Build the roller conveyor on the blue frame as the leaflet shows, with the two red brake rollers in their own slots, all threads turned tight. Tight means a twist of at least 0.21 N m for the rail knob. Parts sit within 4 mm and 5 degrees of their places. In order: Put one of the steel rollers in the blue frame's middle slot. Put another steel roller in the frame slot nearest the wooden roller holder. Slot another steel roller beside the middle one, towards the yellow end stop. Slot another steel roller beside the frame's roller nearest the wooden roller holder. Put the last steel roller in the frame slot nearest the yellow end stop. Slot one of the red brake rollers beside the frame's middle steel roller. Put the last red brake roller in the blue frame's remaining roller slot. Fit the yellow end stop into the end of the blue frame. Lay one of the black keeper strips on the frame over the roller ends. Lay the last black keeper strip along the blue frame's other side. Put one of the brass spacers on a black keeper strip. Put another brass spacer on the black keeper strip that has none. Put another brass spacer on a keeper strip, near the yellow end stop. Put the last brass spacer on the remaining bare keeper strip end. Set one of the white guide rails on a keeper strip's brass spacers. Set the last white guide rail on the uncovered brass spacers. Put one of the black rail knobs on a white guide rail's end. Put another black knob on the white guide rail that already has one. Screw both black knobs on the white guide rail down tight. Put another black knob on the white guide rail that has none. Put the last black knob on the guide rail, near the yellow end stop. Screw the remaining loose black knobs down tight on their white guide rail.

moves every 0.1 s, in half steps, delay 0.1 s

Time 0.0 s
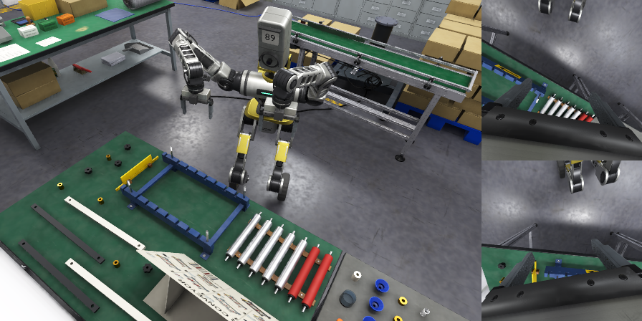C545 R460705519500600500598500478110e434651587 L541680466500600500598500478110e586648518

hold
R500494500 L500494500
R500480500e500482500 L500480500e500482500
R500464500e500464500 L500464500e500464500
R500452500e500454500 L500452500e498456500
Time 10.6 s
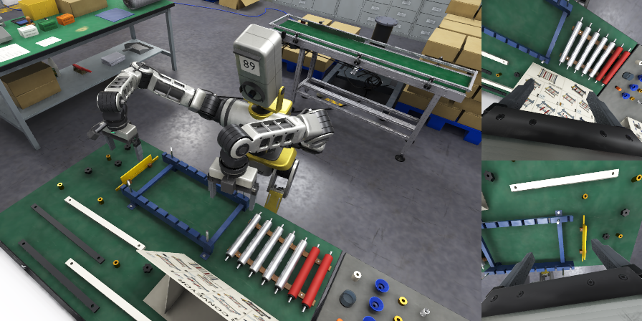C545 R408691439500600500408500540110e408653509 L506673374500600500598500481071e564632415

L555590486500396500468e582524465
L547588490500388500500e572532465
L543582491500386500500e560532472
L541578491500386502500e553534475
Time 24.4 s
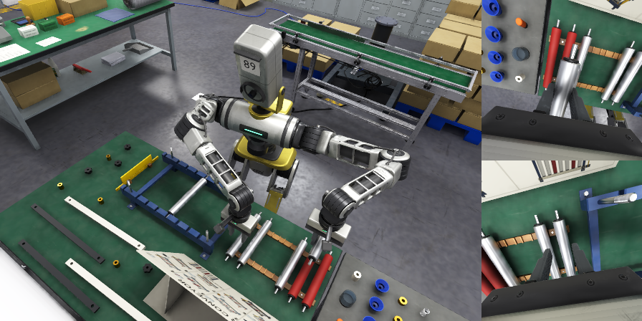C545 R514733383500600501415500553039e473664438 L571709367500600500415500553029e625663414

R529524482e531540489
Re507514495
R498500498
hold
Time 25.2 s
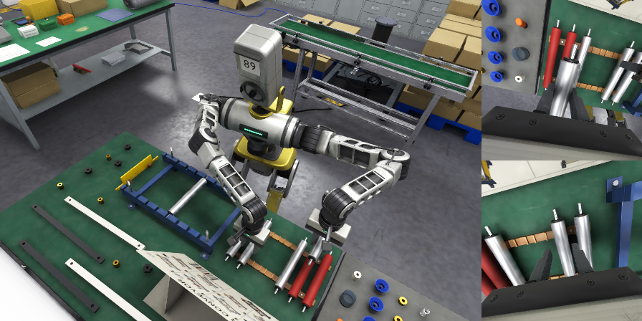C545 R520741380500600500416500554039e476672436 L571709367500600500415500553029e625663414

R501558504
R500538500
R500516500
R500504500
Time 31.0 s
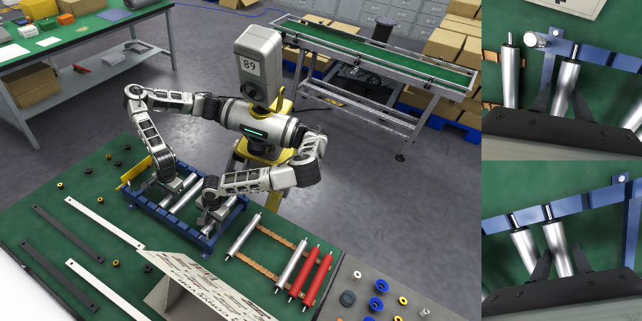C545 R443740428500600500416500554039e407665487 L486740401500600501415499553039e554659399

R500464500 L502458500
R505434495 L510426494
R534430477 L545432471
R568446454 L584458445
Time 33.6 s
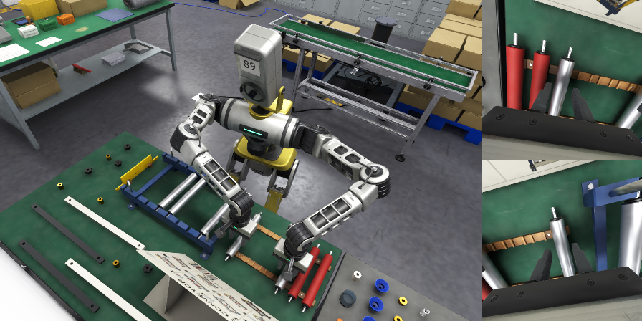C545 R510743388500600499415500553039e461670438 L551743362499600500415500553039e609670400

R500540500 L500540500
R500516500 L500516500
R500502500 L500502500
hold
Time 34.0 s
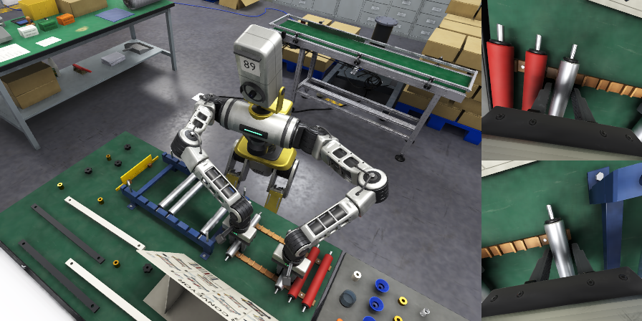C545 R510750388500600500415500553039e462673437 L551750362500600500415500552039e608672399

R500500500500500498461 L500500500500500500461
L500500500
hold
hold
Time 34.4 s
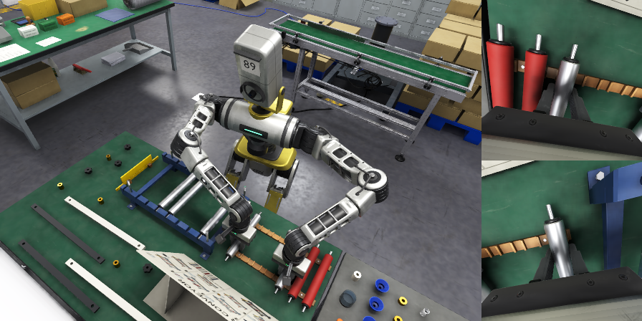C545 R510750388501600499415501553029e461673437 L551750362500600500415500552029e608672399

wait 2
R500462500
R500420502 L498492500
R495390503 L493460503
R490382508 L482424508
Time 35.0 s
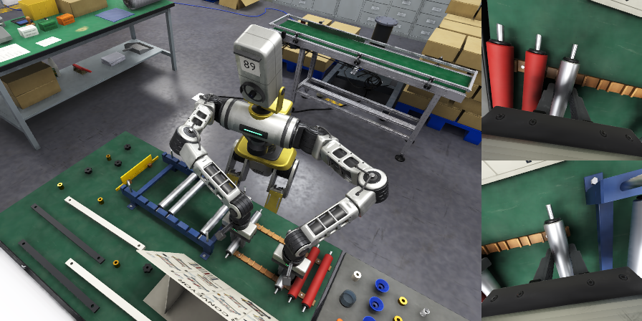C545 R510740388501600499415501553029e460666439 L551749362500600500415500552029e609671399

R478380517 L452412522e477456501
R464392531 L418420537
R442422548 L400430545
R422454564 L394440550
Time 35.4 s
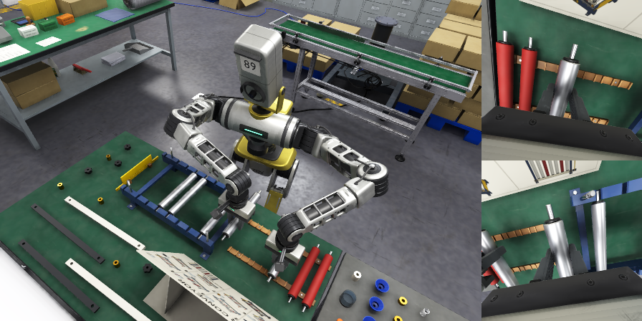C545 R505718392500600499415501553029e455656444 L541734366499600499415500552029e604664399

R408482571502500500500 L395444554
R404500573e407484567 L395446556e418462498
R400512572 L397450559e413462503
R398516569 L396452563e412468507
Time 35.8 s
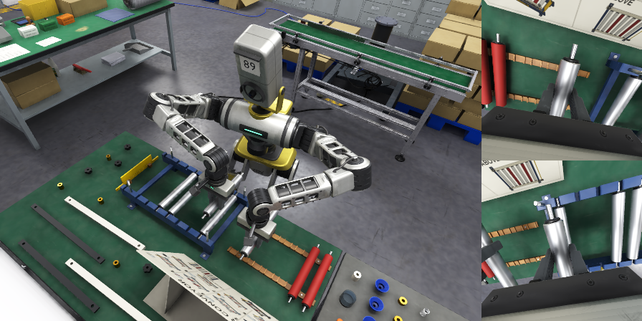C545 R484713408500600499415501553029e431650461 L516720379500600500415500552029e583654398

R395518564 L395458566e409472512
R394518562 L396466571
R394522562 L397478573500502500500
R394524560 L399494574
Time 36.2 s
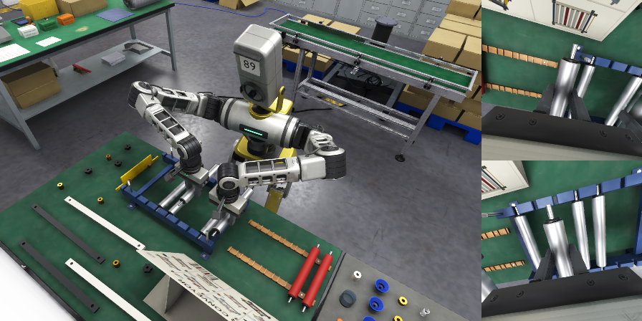C545 R462717422500600499415501553029e414655480 L494712394500600500415500552029e563649401

R393524556 L413532568
R392524553 L430568556
R392528549e468540589 L458584533
R395532546 L482578514
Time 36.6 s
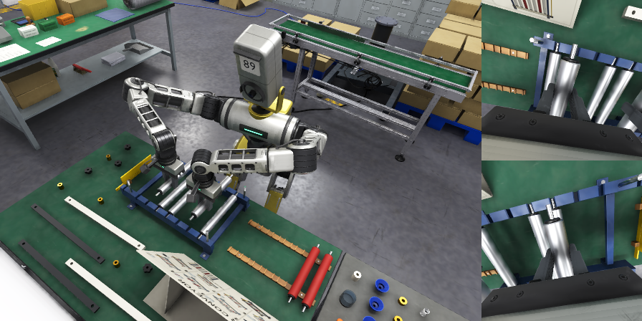C545 R439722434501600499415501553029e404664500 L476721407500600499415500553029e546654405

R414534538 L497548503
R436536529
R466522515 L502500498
R488508506
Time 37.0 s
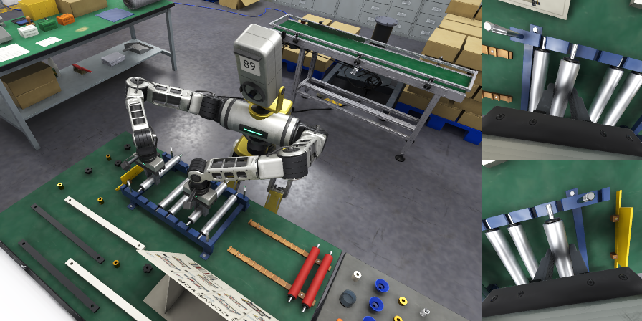C545 R423729442501600500415501553029e402671511 L475730408500600499415500553029e545657404

hold
hold
R498514498502500500500 L498514500502500498500
R497528497 L498528500
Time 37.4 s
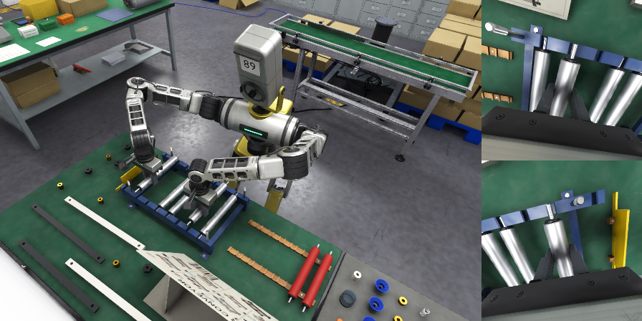C545 R422730442500600500415500553029e402671511 L475730408500600499415500553029e545658403

R498530498 L498532500502500498500
R500524500 L500526500
R502524500 L500526500
R500526500 L500526500
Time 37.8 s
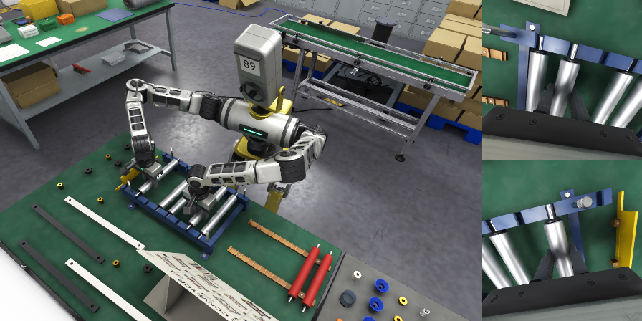C545 R422736441500600500415500553029e401673510 L475736408500600501415500553029e544661403

R500518500 L500516500
hold
hold
hold
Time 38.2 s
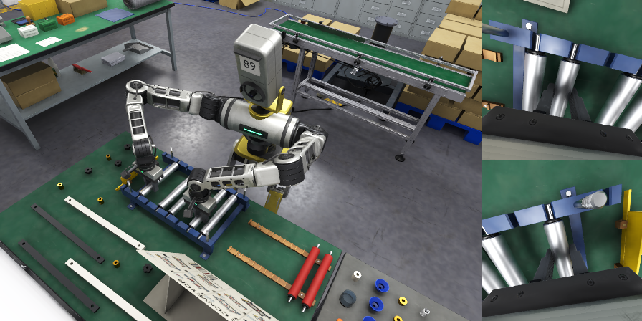C545 R422740441500600500415500553029e401674509 L475740408500600500415500553029e543662403

R500498500500500500510 L502500500500500500510
hold
hold
hold
R500486502 L500480500
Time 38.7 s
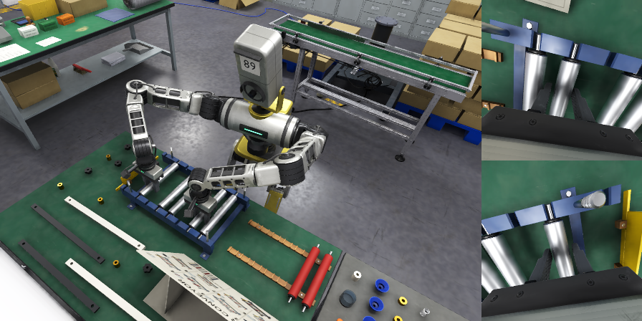C545 R422740441500600500415500553039e401674509 L475740408500600500415500553039e543662402

R500456502 L502444500e510468509
R490430498500496500500e505478507 L524430485e533458501
R471418493500488500500e505476505 L563448459
R455416490500482500500e505478503 L592474439
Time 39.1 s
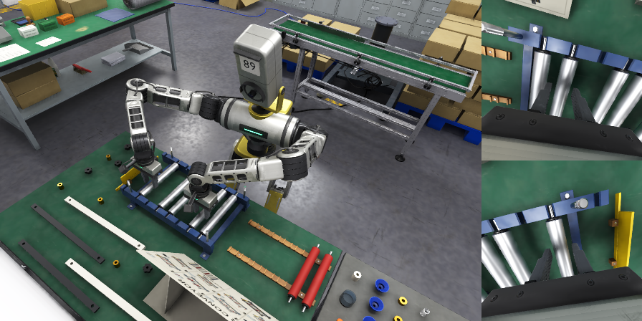C545 R420729441500600500414500551039e402670511 L479729406500600500415500553039e551655402

R445418490500480500500 L603494433
R449426490500484500500 L605504434
R462438494 L605510434
R479458495 L603510433
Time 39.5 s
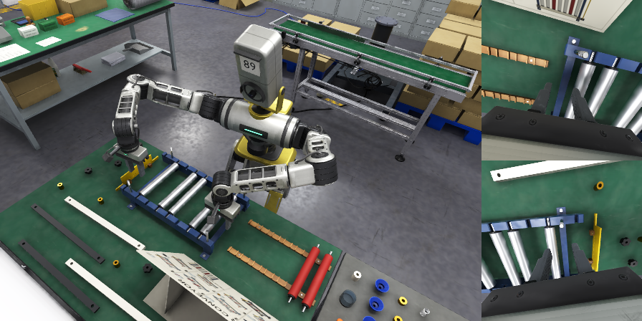C545 R411714439500600500409500541039e403667511 L498728393500600500415500553039e568655398

R492482498 L603512433e588508499
L604512431
L604512431
L603512433
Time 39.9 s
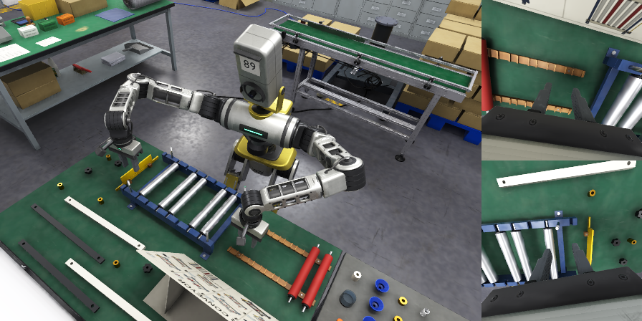C545 R408708439500600500408500540039e403666510 L520730378500600500415500553039e588658397

L603512433
L605510434498502500500
L607510436
L607508436e547516517
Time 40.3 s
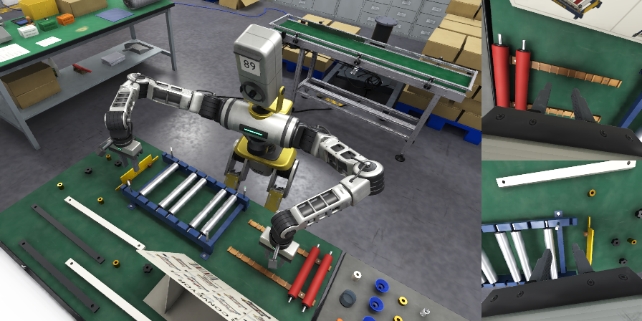C545 R408709439500600500408500540039e403666510 L545733362499600500416500554039e607665400

L605508436e542522516
L595512444e535532510
L580522456
L550518470
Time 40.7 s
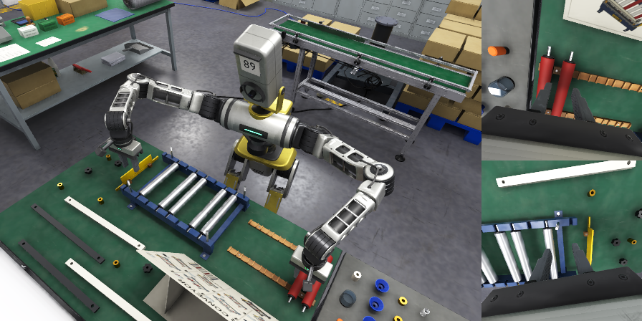C545 R408709439500600500408500540039e403666510 L566735349500600500416500554039e614670403

L522510486
hold
L500500500
hold
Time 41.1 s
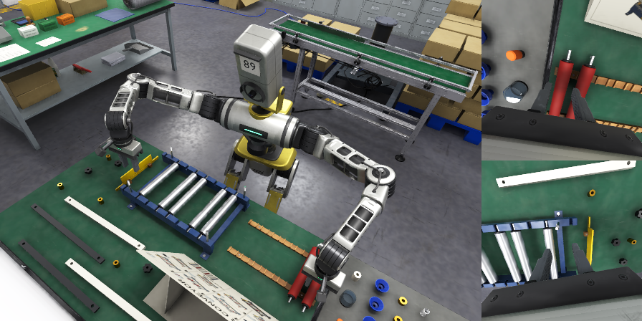C545 R408709439500600500408500540039e403666510 L571737346500600500416500554039e615671403

L501510504500498500500
L504528511
L507548514
L505560507
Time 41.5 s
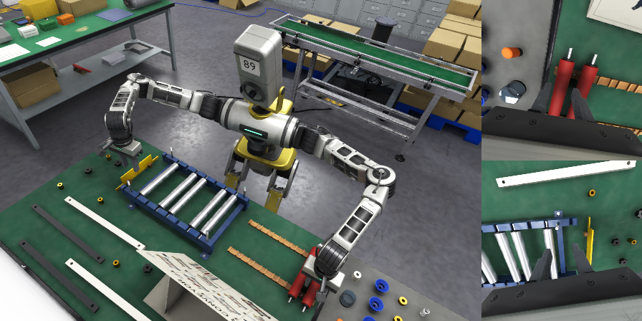C545 R408709439500600500408500540039e403666510 L571741348500600500415500553039e616672403

L502550502
L500526500
L498508500
hold
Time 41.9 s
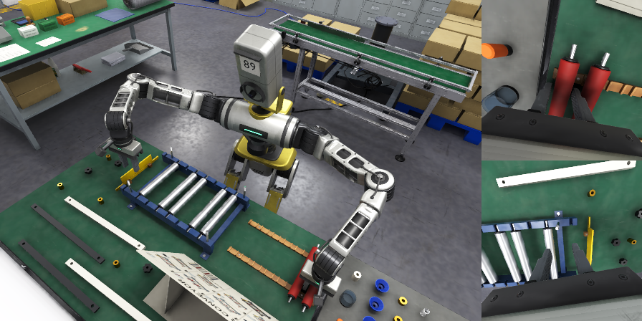C545 R408709439500600500408500540039e403666510 L572750349500600500415500553039e616675402

hold
L500500500500500500461
hold
hold
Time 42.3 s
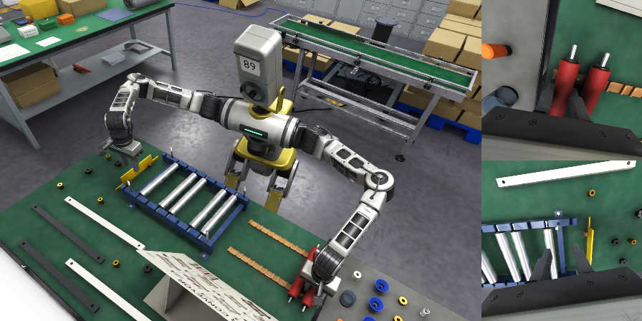C545 R408709439500600500408500540039e403666510 L572750349500600500415500553029e616676402

hold
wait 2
L495462503
L484428507
L452416522
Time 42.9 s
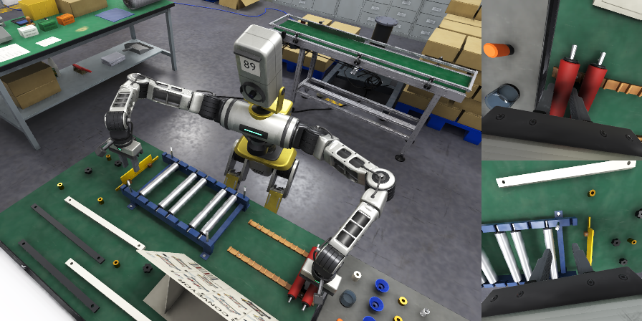C545 R408709439500600500408500540039e403666510 L571745349500600500415500553029e616675403

L419428539e473462492
L401440547e460460487
L397450548e451464483
L396458550e445470481
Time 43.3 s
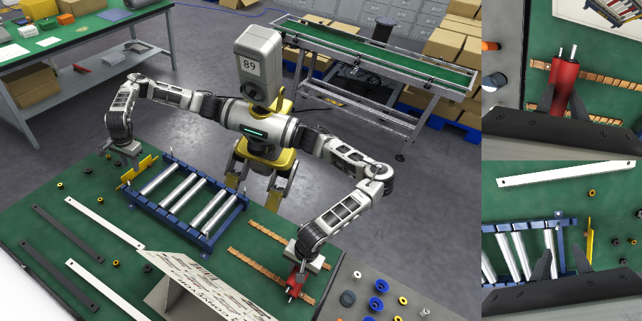C545 R408709439500600500408500540039e403666510 L551730358500600499415500553029e609666401

L395458548e437468482
L393460548e428468484
L391460547e421468486
L391462545e416472489
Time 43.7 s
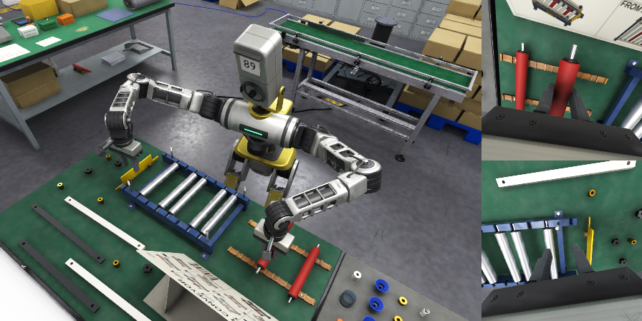C545 R408709439500600500408500540039e403666510 L528722369500600500415500553029e594659398

L391462545e411474494
L391466547e408478500
L390468549e406482505
L393474554e406484509
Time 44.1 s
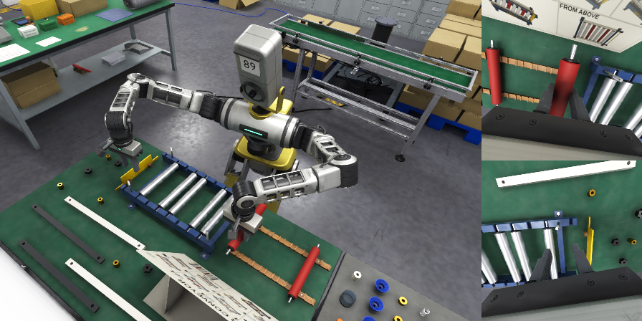C545 R408709439500600500408500540039e403666510 L505714379500600500415500553029e575654398

L396482561e406488516
L400488570e409492520
L405496575e412496525
L412506583e418500529
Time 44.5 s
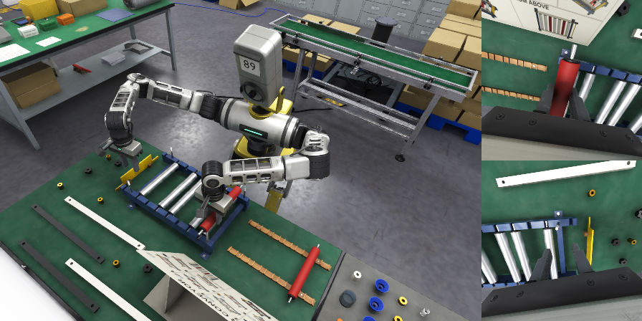C545 R408709439500600500408500540039e403666510 L483712394500600500415500553029e555652402

L419520586e422506529
L426540584e426516528
L436558574e433524526
L458570550
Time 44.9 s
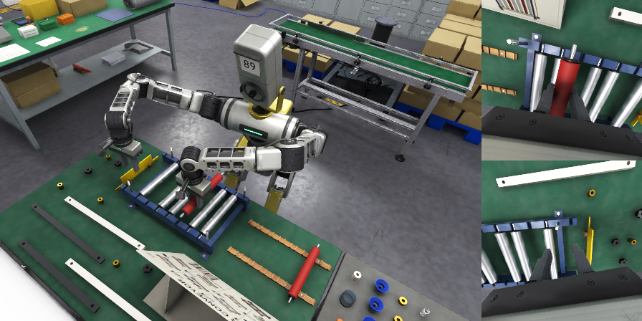C545 R408709439500600500408500540039e403666510 L468720411500600499415500553029e539655409

L478566526
L494542509
hold
hold
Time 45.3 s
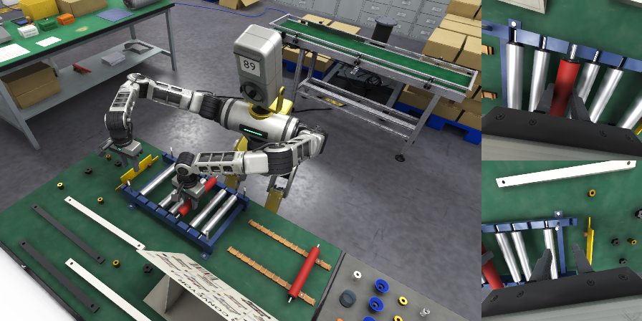C545 R408709439500600500408500540039e403666510 L465730415500600500415500553029e535659409

hold
L500514498502500498500
L498528498
L498532498502500498500
L500524500
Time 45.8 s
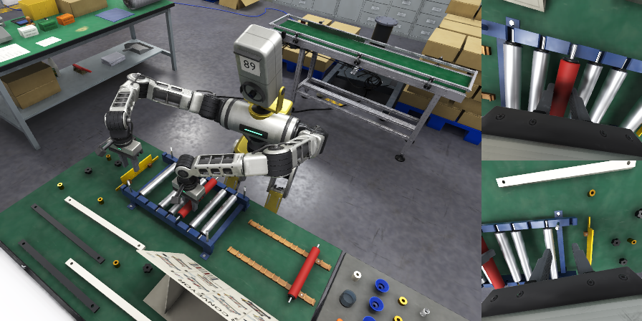C545 R408709439500600500408500540039e403666510 L464734415500600501415500553029e534662408

L500524500
L500526500
L500518500
hold
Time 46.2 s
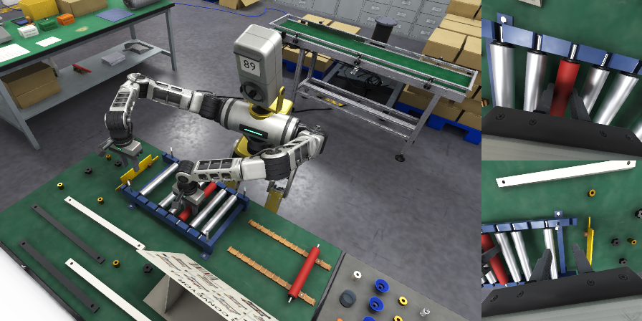C545 R408709439500600500408500540039e403666510 L464739414500600501415500553029e533665408

hold
hold
L502500500500502498510
hold
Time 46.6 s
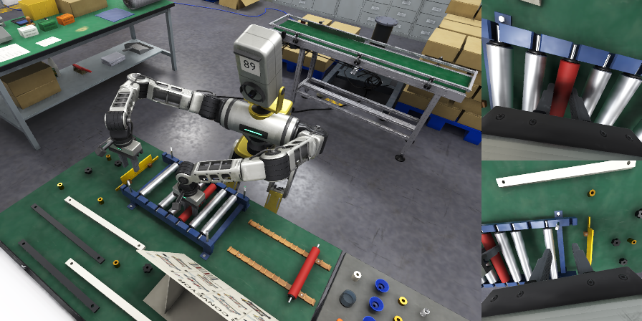C545 R408709439500600500408500540039e403666510 L464739414500600500415500553039e533665408

hold
L500500500502500500500
L500480500
L502444500
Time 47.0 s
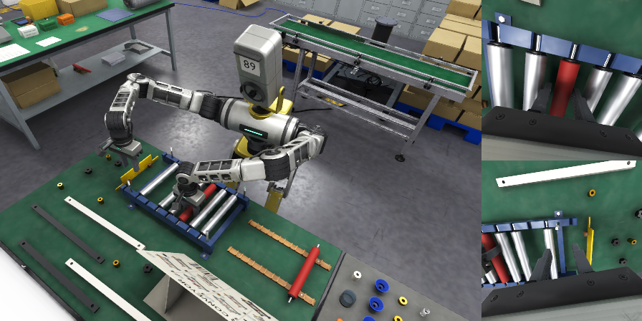C545 R408709439500600500408500540039e403666510 L465738414500600501415500553039e534664408

L524430485
L562446461
L593472441
L605490436
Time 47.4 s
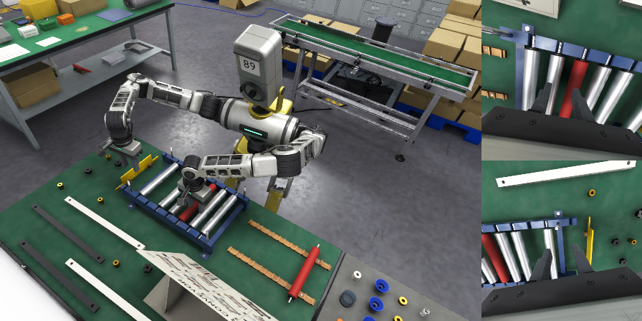C545 R408709439500600500408500540039e403666510 L476727407500600501415500553039e546657403

L605502434
L605510434e600494475
L605514434
L605516434
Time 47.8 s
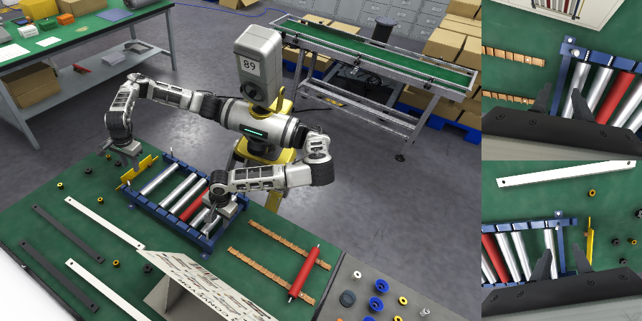C545 R408709439500600500408500540039e403666510 L498728393500600501415500553039e568656397

L605516434
L605518436498500500500
L605518436
L605516434
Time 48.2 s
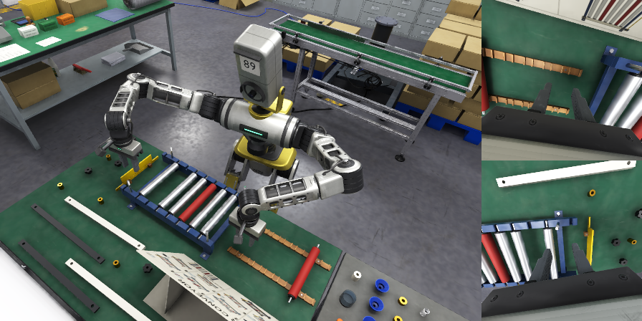C545 R408709439500600500408500540039e403666510 L521732378500600500415500553039e589660396

L605514434e573518512
L605510434e568514517
L603506433
L605504434
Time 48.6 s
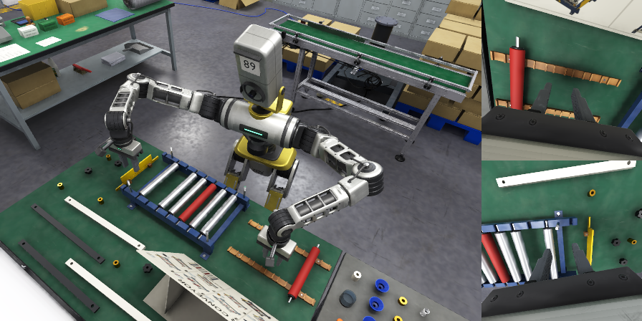C545 R408709439500600500408500540039e403666510 L540734366500600500415500553039e601663398

L595510442
L577516452
L550518468
L522510486
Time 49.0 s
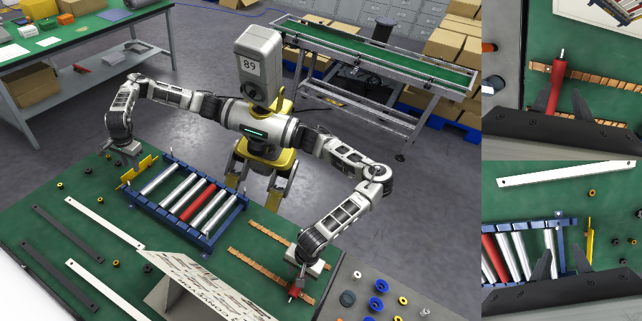C545 R408709439500600500408500540039e403666510 L560737353500600500415500553039e612669401

L505502497
hold
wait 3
L498498500
hold
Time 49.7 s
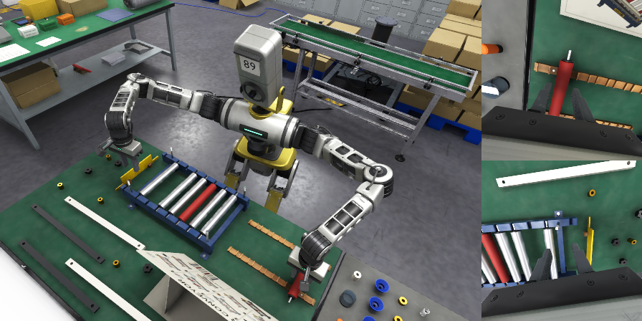C545 R408709439500600500408500540039e403666510 L560737353500600500415500553039e612669401

L498500500
hold
hold
L504520509
L509542516
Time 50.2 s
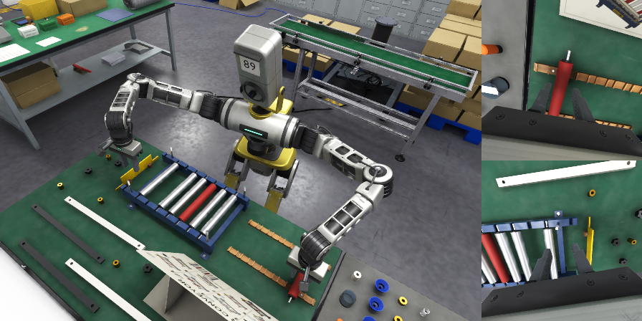C545 R408709439500600500408500540039e403666510 L560737353500600500415500553039e612669402

L509558512500498502500
L505560503e507530497
L502540500500500500500
L500516500
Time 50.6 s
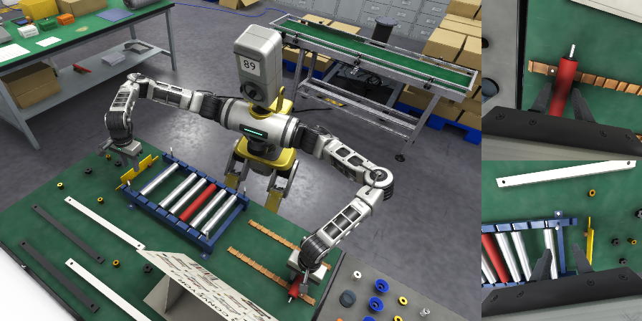C545 R408709439500600500408500540039e403666510 L562748355499600500415500553039e614673401

L498502500
hold
L500500500500500500461
hold
